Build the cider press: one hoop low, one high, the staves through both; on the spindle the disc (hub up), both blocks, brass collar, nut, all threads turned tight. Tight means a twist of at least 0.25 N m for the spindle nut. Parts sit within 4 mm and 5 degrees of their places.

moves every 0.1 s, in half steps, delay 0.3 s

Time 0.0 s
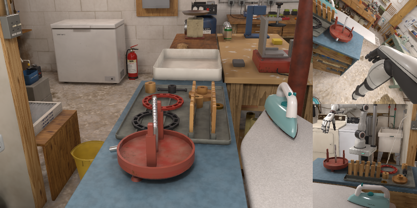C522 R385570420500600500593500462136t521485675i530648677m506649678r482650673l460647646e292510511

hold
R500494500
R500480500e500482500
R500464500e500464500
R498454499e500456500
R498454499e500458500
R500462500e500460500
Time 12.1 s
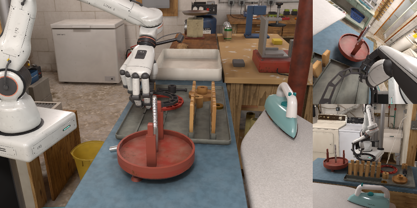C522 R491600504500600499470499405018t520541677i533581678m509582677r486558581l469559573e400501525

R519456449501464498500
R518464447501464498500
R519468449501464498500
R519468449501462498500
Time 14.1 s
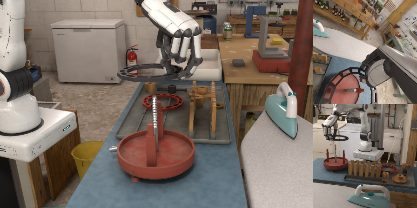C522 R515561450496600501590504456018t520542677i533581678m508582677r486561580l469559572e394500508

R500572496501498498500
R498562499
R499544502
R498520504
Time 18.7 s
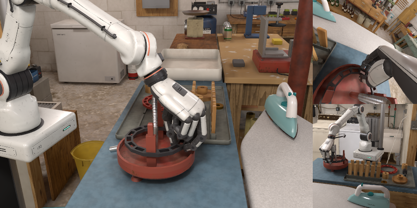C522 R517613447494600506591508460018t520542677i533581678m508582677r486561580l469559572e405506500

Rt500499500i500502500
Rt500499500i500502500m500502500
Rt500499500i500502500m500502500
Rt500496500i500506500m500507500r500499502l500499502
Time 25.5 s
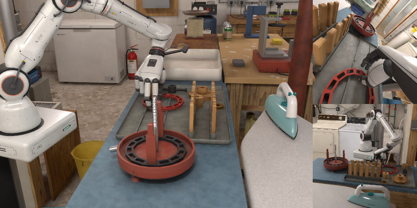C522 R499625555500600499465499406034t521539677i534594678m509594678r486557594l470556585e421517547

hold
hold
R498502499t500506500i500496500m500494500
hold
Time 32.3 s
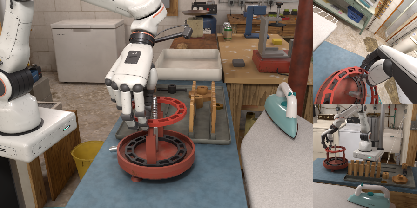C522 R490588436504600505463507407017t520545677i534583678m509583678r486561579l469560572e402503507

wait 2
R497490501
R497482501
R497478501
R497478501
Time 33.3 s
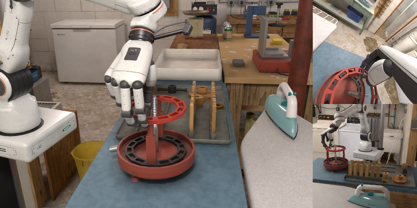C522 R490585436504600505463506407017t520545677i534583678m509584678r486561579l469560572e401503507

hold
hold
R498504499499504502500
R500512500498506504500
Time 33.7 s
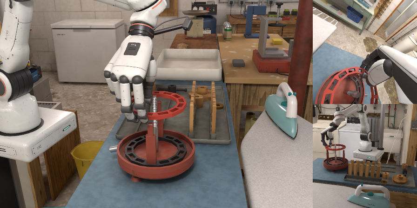C522 R490583436504600505463506407017t520545677i534583678m509584678r486561579l469560572e401503507

R502518501
R499520502
R496516500
R496512500t504533488m499485493
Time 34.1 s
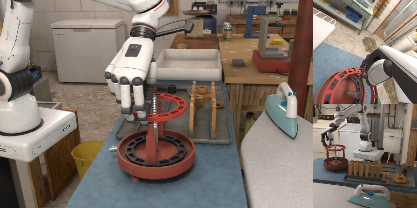C522 R490584436503600504461505408017t520545677i534583678m509584678r486561579l469560572e402503507

R498504499
hold
hold
hold
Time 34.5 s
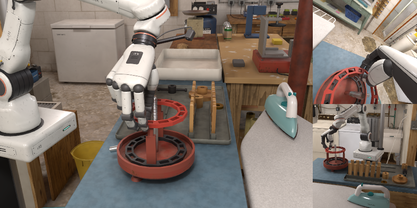C522 R490589436502600504460504408017t520545677i534583678m509583678r486561579l469560572e403504506

hold
R497512501
R497524501501500498500
R497526501
R497516501498500499500t503525492i498490496m499489495
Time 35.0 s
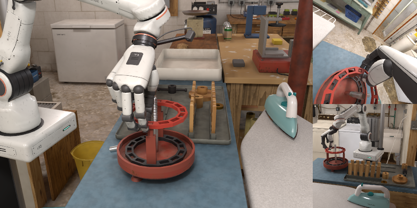C522 R490589436502600504460504408017t520545677i534583678m509583678r486561579l469560572e403504506

R497508501t501509498i499496499m500496499
R497504501t500499500i500501500m500501500
R497502501t500499500i500502500
Rt500499500i500502500m500502500
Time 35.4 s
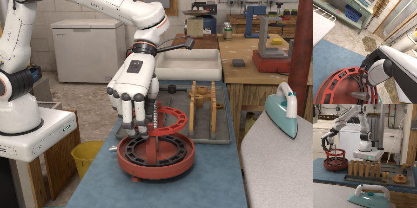C522 R490595436503600503460504408018t520544677i534583678m509584678r486561579l469560572e404504506

Rt500499500i500502500m500502500
Rt500496499i500506500m500506500r500499502l500499502
Rt501496499i500506500m500506500
Rt501499500r500497508l501497507
R498494499r500498505l502496506
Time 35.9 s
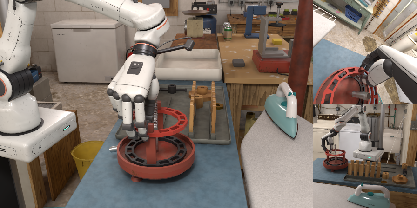C522 R490595436503600503460504408023t520542677i534586678m509586678r486561579l469560572e404504506

R497476497r500496506l501498507
R494456493t500501500r500497505l501499505
R489434482l500501504
R485418471r500500503l500500502
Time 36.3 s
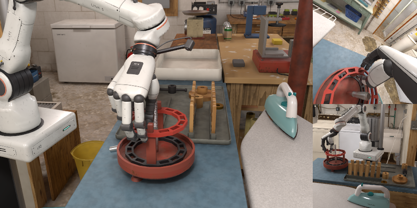C522 R490594436503600503460504408031t521540677i534592678m509592678r486558587l470555579e404504506

R490408482502496501500r500501502
R498402499501494503500
R510416518497486507500r500501502
R519438531496478509500
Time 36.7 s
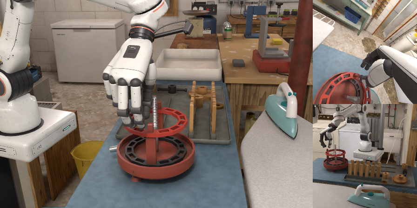C522 R488579432503600503461504408030t521540677i534592678m509592678r486555592l469556584e401503506

R527468541495472511500
R529492546492468512500t500503500i500498500m500497500
R530508549492466514500t500504499i500499500m500498499r500501499
R530516549492466512500t501510498i499496499m499496499r500501497l501501498
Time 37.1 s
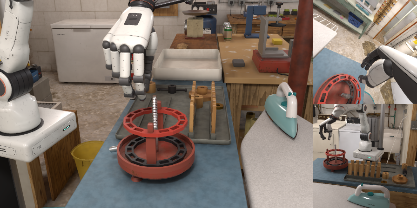C522 R491563436498600501472501404030t521540677i534592678m509592678r486557594l469555584e401503508

R531520547492466512500t500502500i500499500m500499500r499500500l501500500
R529520548492466512500t500505499i500497499m500497499r500500499l501500499
R529520548494466513500t500496501i500500501m500501501r500500502l500500502
R529520548494466513500r500500501l500500501
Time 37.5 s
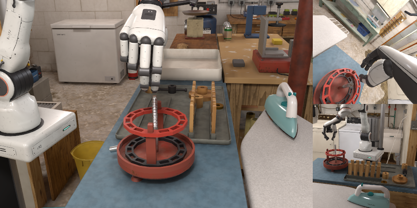C522 R498565446488599493498493400020t522547676i533589677m509589677r486557592l470556583e401502512

R529520546493468510500t500496501
R529520548493466510500
R527520547493466510500
R527518547493466510500
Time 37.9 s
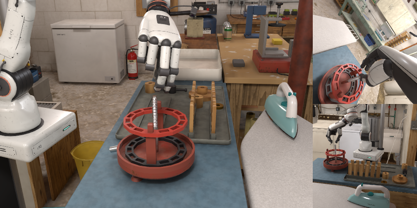C522 R503569455481597485521489403022t522545676i533589678m509589678r486557594l470556584e401502515

R527518547494468513500
R529520548494466513500
R528522546495466511500
R525520547495468511500
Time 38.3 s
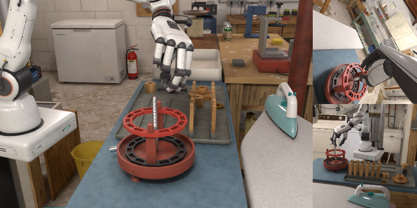C522 R510574466477593472550486414024t522544677i533589678m509589678r486557594l470556584e402502519

R525518547493468510500
R527520547493466510500
R527520547494466513500
R527520547494466513500
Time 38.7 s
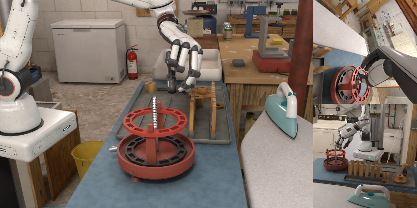C522 R516578475476590463568488428024t522544677i533589678m509589678r486557594l470556584e403503521

R526518545495466511500
R525520547495466511500
R523520546495466511500
R522520543495468511500
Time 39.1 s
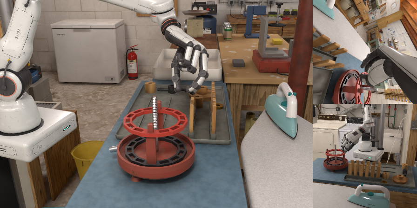C522 R522583485478584451585492448024t522544677i533589678m509589678r486557594l470556584e405503523

R515524529497478507500
R510532518499486502500
R502532505
R498522499
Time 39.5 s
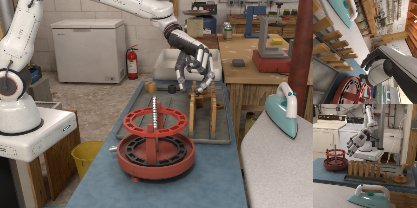C522 R528587495484580442596499472024t522544677i533589678m509589678r486557594l470556584e407504525

R496510498
R496502498500500500500
hold
hold
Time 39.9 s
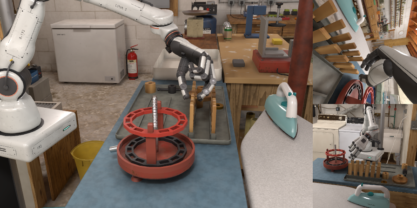C522 R530594498486579440597500478024t522544677i533589678m509589678r486557594l470556584e408505526

hold
hold
hold
R497496497
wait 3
R496518498501498498500
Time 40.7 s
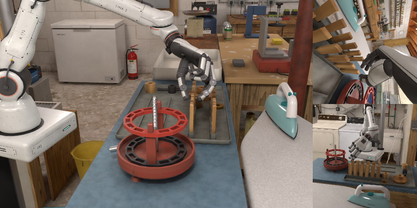C522 R530594497486579440597500478024t522544677i533589678m509589678r486557594l470556584e409505526

R496536500501496498500
R494540499500496500500
R496530498
R496516498
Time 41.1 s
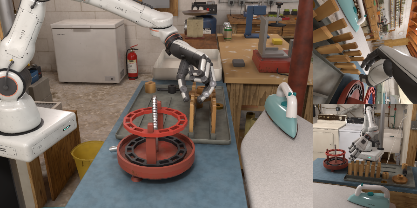C522 R530598497487579440598500479024t522544677i533589678m509589678r486557594l470556584e409505526

hold
hold
Rt500503500i500496500m500497500
Rt500505500i500494500m500495500
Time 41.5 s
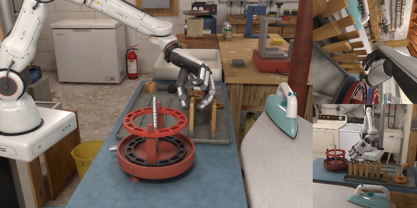C522 R530603497488579440598500480024t522544677i533589678m509589678r486557594l470556584e410506526

Rt500505500i500494500m500494500
Rt500505500i500493500m500494500
Rt500504500i500494500m500494500
Rt500504500i500493500m500494500
Rt500503499i500497499m500499499
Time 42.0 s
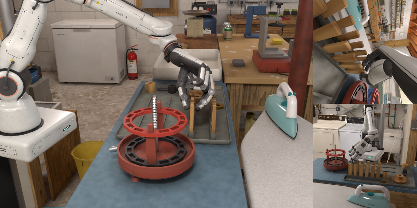C522 R530603497488579440598500480013t522549677i533583679m509584678r486557594l470556584e410506526

Rt500508497i499497498m500498498r500500498l500500498
Rt501513496i499496497m500496497r500500496l501500496
Ri499494497r500500496l501501496
R498496499i499493498m499494498r500500496l501501496
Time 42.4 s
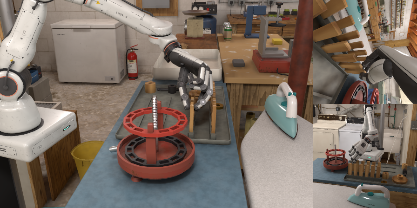C522 R530603497488579440598500480009t521549677i534578679m509581678r486557594l470556584e410506526

R498486499r500500496l501501496
R496474498r500501496
R496470498r500501496l500501497
R496474498r500501496l500501497
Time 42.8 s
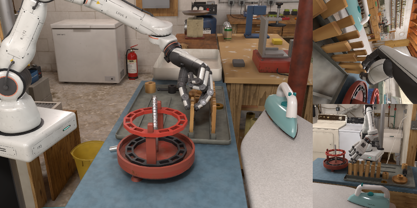C522 R530602497488579440598500480007t522551677i534579678m509581678r486557588l470557579e410506526

R496484498
Rr499501497l500501497
hold
Rr499502498l500501498
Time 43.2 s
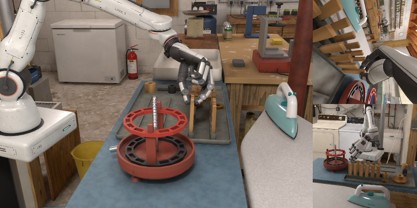C522 R530597497488579440598500480007t521551677i534578678m508580678r486558583l470558575e408505526

R496494500
R496472500
R496444498r500502499
R495414496
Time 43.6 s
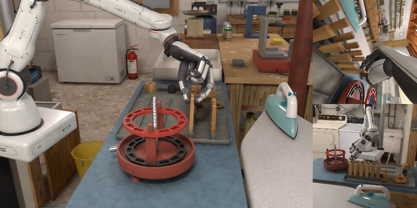C522 R530597497488579440598500480007t522551677i534578678m508580678r486560580l469559572e408505526

R493398490500504500500
R489394480500510500500
R485398467500518500500
R477416450500526500500
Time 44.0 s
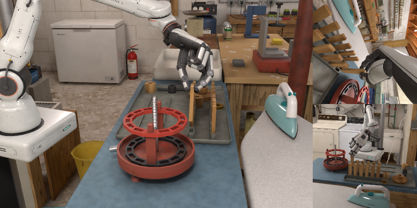C522 R529583497488579440598499480007t521551677i534578678m508580678r486561580l469559572e405503525

R473434435500534500500
R472462428499538502500
R471480425499540502500
R469492424497538501500
